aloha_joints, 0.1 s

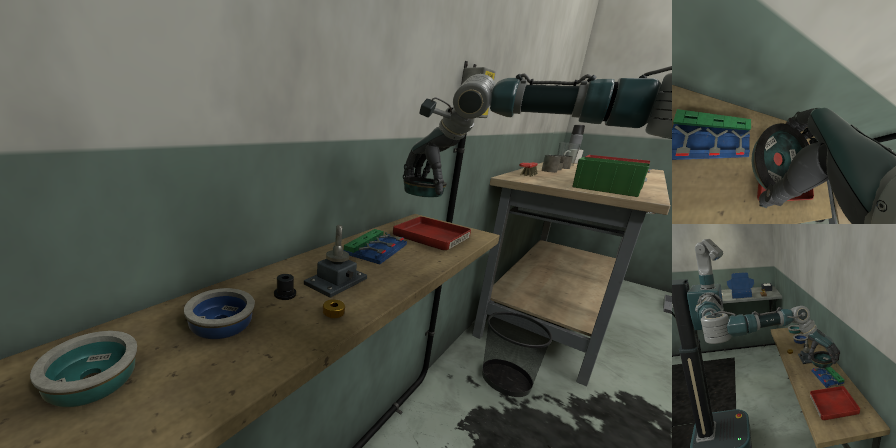R joints 124 81 -121 94 74 -61 36, 558 -484 1011, -2 0 -100, 94 -34 -2, 91, tips 15 -9 124, 21 97 125, 4 97 125, -13 94 122, -28 93 108. Torso joints 674. Base. Camera 166 260 1165, 63 -71 -31, -74 -67 5
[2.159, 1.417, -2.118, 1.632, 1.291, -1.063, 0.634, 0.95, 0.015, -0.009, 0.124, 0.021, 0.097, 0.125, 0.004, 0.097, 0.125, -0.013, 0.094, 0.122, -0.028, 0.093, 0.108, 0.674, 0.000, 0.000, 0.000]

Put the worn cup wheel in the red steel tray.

[2.144, 1.426, -2.103, 1.493, 1.336, -1.043, 0.530, 0.79, 0.015, 0.038, 0.125, 0.020, 0.071, 0.126, 0.004, 0.082, 0.124, -0.012, 0.088, 0.122, -0.028, 0.093, 0.108, 0.674, 0.000, 0.000, 0.000]
